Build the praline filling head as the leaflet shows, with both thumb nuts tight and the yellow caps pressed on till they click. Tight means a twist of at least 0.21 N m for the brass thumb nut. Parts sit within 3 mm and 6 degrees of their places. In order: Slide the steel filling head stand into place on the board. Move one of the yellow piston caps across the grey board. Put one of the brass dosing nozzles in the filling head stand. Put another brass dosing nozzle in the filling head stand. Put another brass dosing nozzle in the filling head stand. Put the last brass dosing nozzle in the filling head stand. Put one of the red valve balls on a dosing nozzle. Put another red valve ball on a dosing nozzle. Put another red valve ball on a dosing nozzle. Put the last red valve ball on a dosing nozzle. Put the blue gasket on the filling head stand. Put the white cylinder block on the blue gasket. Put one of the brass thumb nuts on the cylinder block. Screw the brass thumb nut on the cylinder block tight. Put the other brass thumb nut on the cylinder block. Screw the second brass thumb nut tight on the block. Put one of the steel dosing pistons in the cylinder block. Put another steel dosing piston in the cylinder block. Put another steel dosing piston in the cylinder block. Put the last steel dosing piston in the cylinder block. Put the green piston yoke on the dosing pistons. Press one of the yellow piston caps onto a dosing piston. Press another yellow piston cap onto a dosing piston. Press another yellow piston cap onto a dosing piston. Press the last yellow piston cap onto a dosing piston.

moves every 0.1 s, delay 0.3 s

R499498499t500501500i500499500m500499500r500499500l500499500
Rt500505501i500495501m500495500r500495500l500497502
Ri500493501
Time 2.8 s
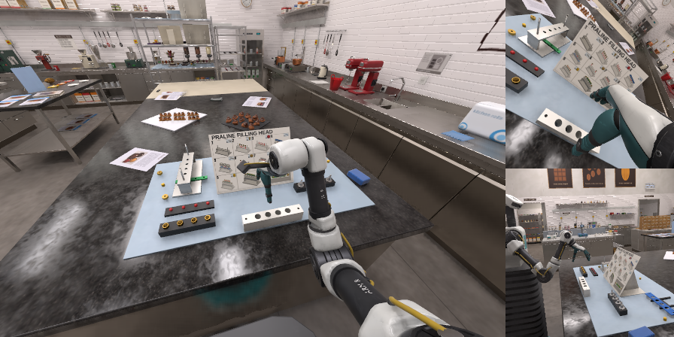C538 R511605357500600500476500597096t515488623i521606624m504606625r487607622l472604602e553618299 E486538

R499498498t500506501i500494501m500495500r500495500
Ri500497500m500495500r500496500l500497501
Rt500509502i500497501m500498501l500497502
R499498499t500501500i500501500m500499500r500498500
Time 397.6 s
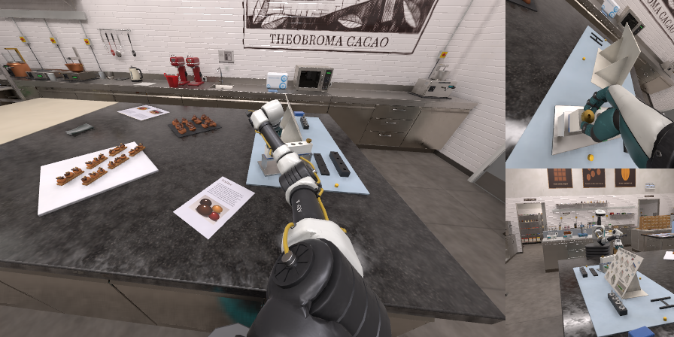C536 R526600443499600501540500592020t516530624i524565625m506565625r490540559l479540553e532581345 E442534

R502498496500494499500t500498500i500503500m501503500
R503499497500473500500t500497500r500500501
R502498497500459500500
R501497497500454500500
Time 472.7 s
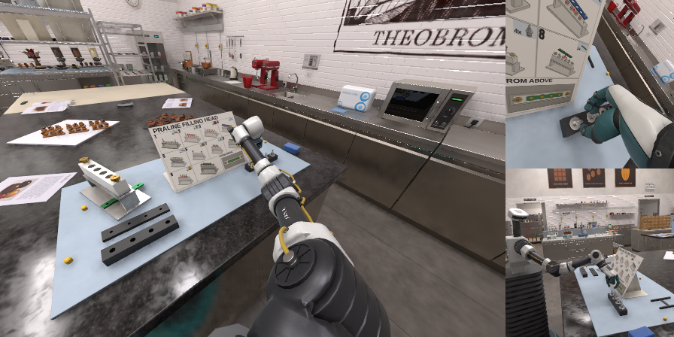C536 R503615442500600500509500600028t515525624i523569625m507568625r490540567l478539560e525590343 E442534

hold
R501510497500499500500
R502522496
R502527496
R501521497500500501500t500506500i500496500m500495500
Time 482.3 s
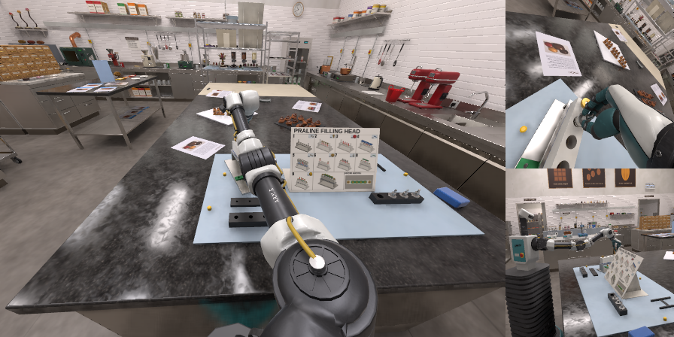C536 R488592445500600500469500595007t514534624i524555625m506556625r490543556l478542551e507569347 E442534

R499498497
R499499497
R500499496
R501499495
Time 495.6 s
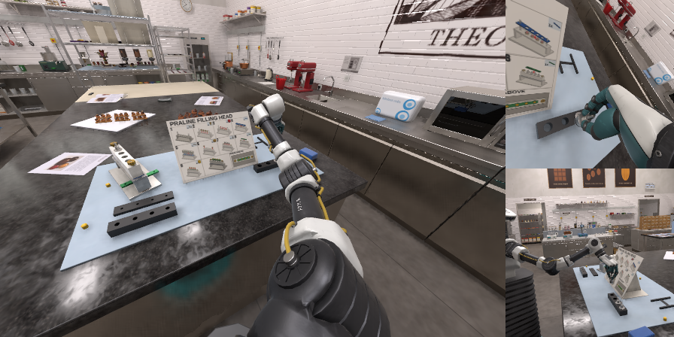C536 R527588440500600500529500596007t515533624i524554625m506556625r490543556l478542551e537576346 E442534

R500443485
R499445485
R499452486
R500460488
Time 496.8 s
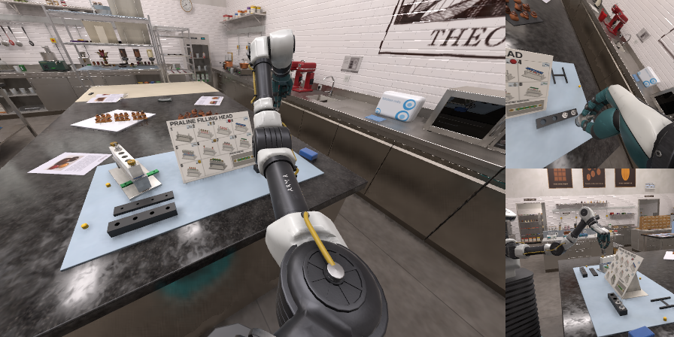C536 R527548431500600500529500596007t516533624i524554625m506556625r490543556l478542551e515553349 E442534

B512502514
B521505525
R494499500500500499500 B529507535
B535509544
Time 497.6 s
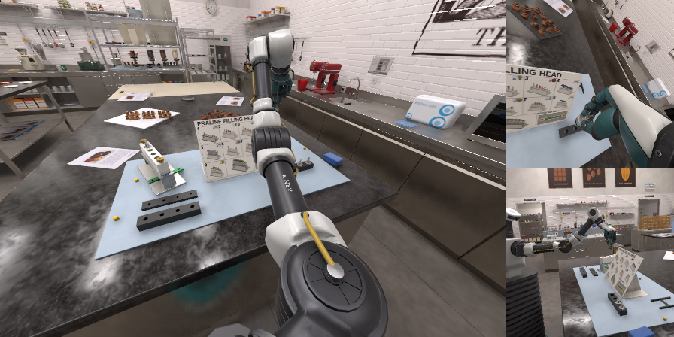C536 R527548431500600500529500596007t515533624i524554625m506556625r490543556l478542551e513553349 E442534

B546512557
B543511553
B538510548
B533508541
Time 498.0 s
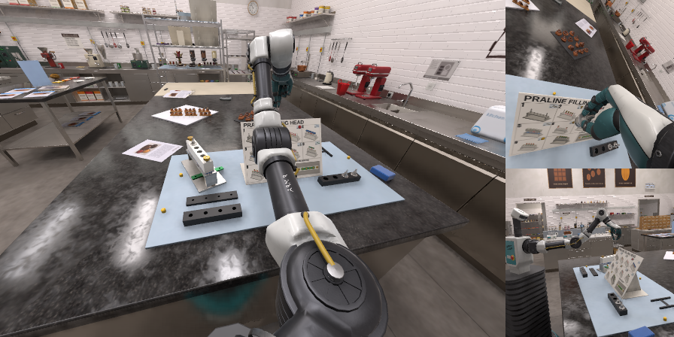C536 R527548430500600500529500596007t515533624i524554625m507556625r490543556l478542551e519553347 E442534

B526506532
B517504520
B508502510
hold
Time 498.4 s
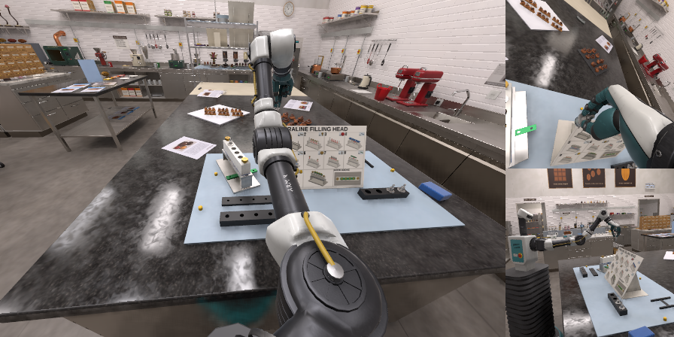C536 R528548430501600500529500596007t515533624i524554625m507556625r490543556l478542551e519553348 E442534

hold
hold
R496499499
hold
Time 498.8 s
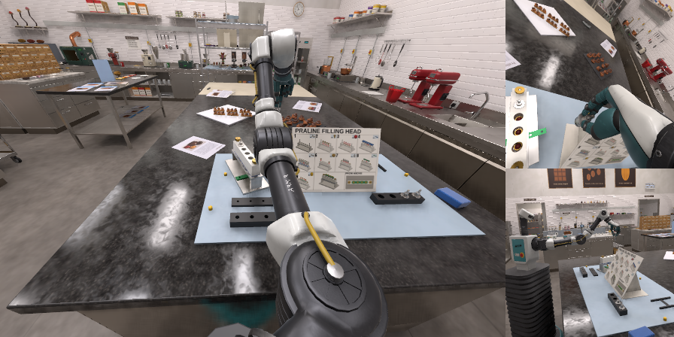C536 R528548430500600500530500596007t515533624i524554625m507556625r490543556l478542551e515553349 E442534

hold
hold
hold
R494498498500503500500
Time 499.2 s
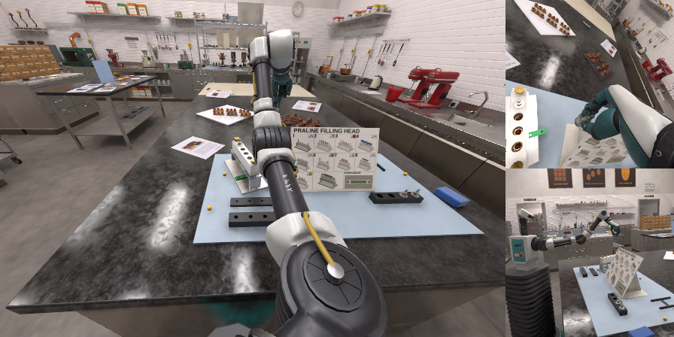C536 R527548431500600500529500596007t515533624i524554625m507556625r490543556l478542551e515553349 E442534

R484501499500506500500
R472512501500509500500
R467523502500511500500
R463533503500513500500
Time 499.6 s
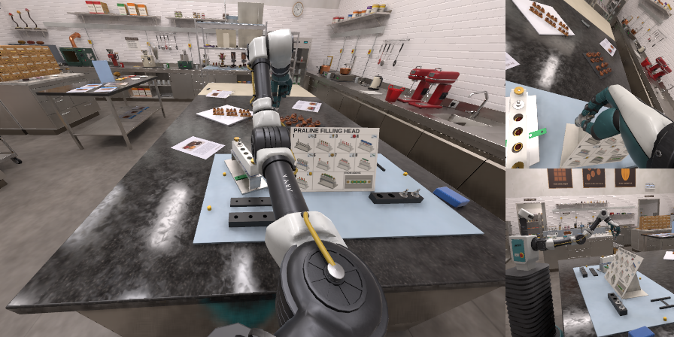C536 R524548431500600500533500594007t515533624i524554625m507556625r490543556l478542551e511552348 E442534

R463538503501514500500
R463542502501514500500
R465543502500513500500
R468542502500511500500
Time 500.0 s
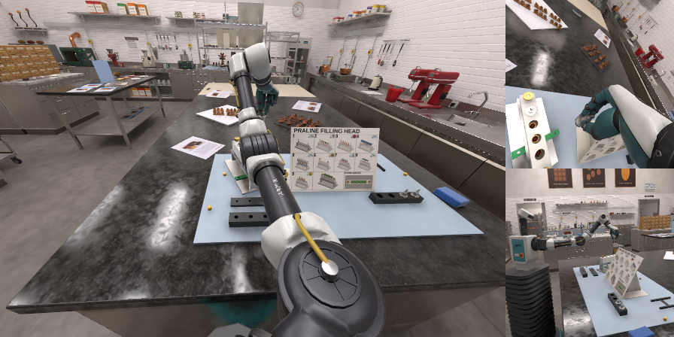C536 R511561433500600500549500587007t515533624i524554625m507556625r490543556l478542551e505560347 E442534

R472539501500510500500
R479536500500508500500
R486529499500505501500
R492522498500503500500
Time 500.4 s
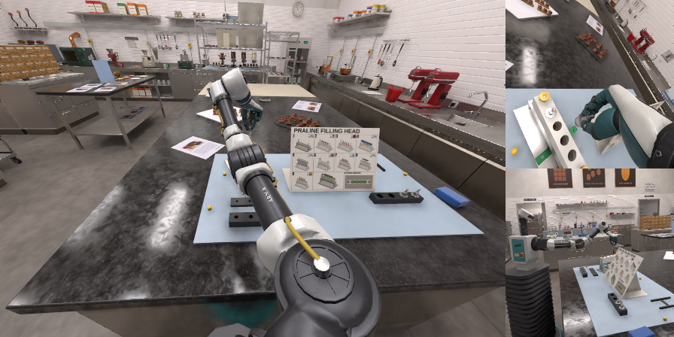C536 R497579435500600500562500578007t515533624i524554625m507556625r490543556l478542551e498567345 E442534

R497514498
R499506498
hold
hold
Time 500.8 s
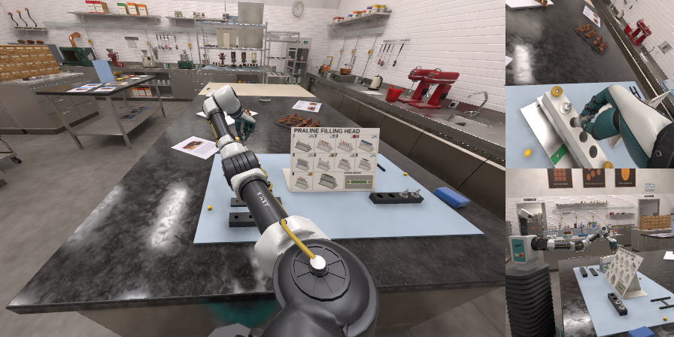C536 R493589435500600500566500575007t515533624i524554625m507556625r490543556l478542551e495571344 E442534

R501497497
hold
hold
R501499498
R501501499
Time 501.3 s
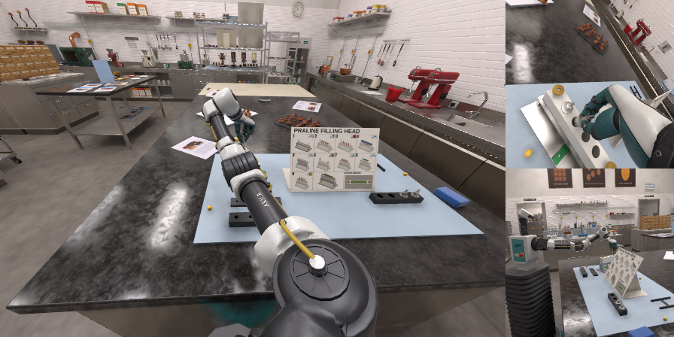C536 R493590435500600500566500575007t515533624i524554625m507556625r490543556l478542551e496571344 E442534

R501503499
R501502499
R501501498
R501500497
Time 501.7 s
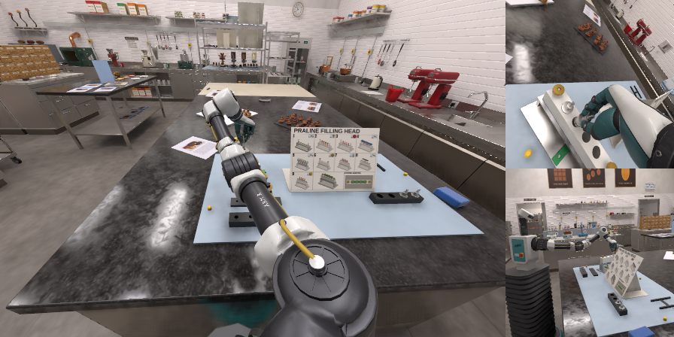C536 R493591436500600500566500575007t515533624i524554625m507556625r490543556l478542551e496571344 E442534

hold
R502499497
R502499498
R501499498
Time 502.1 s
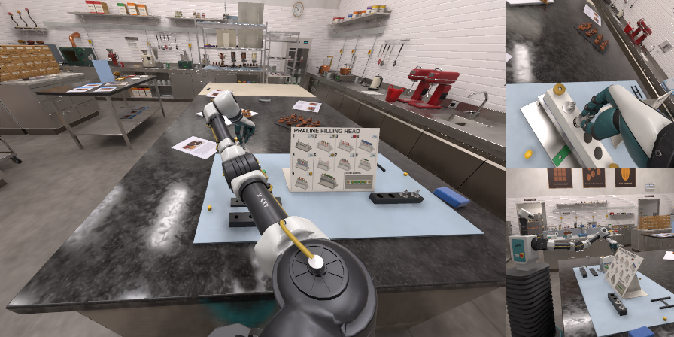C536 R493592436500600500566500575007t515533624i524554625m507556625r490543556l478542551e496572343 E442534

R499498498
hold
R499498497
hold
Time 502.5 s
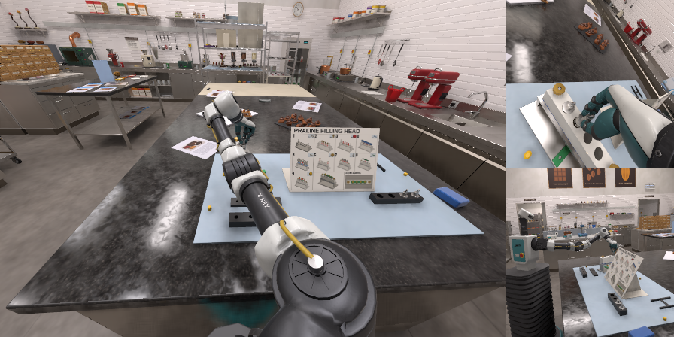C536 R493593436500600500566500575007t515533624i524554625m507556625r490543556l478542551e496572343 E442534

R501499496
hold
R502499496
R502498497
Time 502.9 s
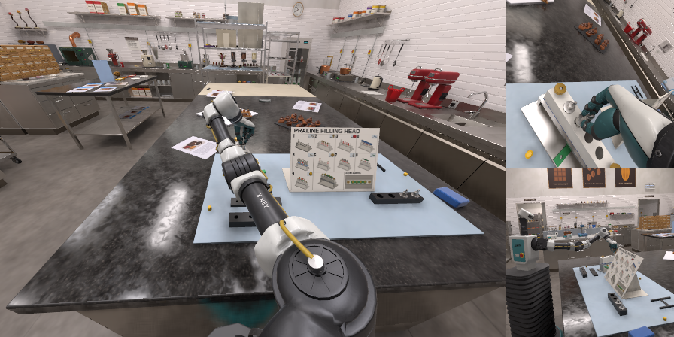C536 R493593436500600500566500575007t515533624i524554625m507556625r490543556l478542551e496573343 E442534

R502500498
R501501499
R500502498
R500503498
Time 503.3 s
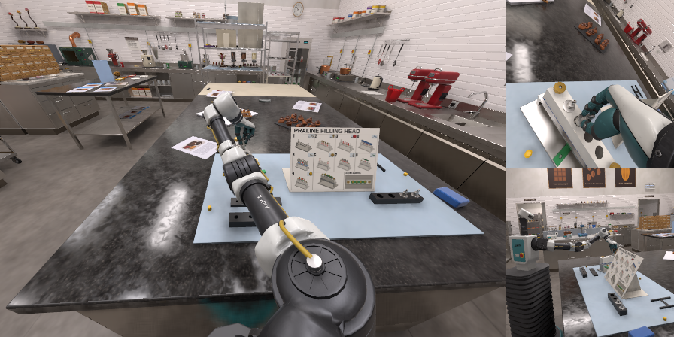C536 R493594435500600500566500575007t515533624i524554625m507556625r490543556l478542551e496574343 E442534

hold
hold
hold
R501501497
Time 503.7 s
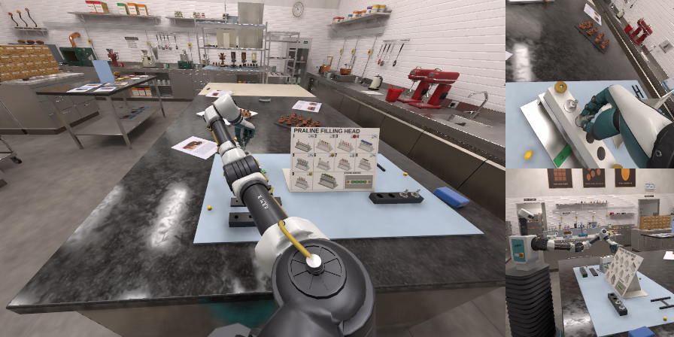C536 R493595436500600500566500575007t515533624i524554625m507556625r490543556l478542551e497574343 E442534

R501504497
R501506497
R500505498
hold
hold
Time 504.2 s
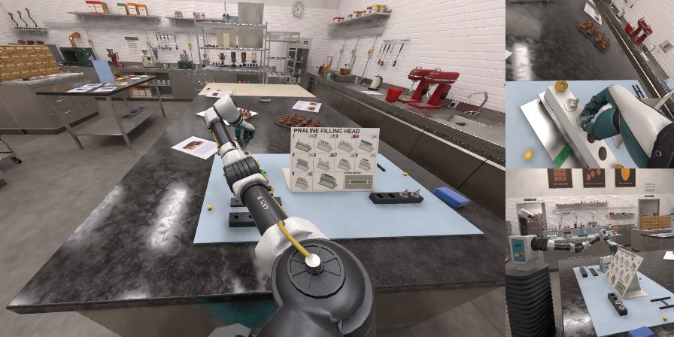C536 R493597436500600500566500575007t515533624i524554625m507556625r490543556l478542551e497576343 E442534

R501498497
hold
hold
hold
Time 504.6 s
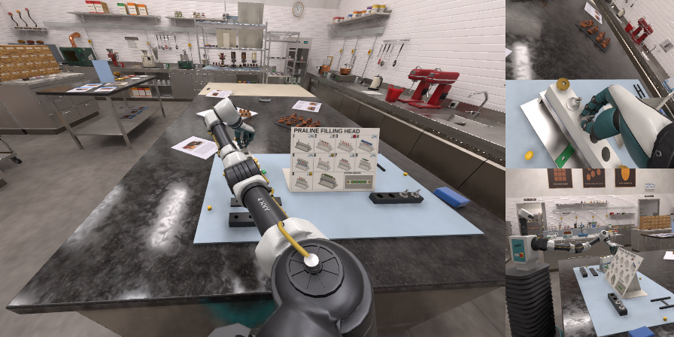C536 R493599436500600500566500575007t515533624i524554625m507556625r490543556l478542551e497577343 E442534

Rt499506498i500499499m499495497
R501498498t500499500i500499500m500499500
Rt500498500i500502500m500502500
R501496498
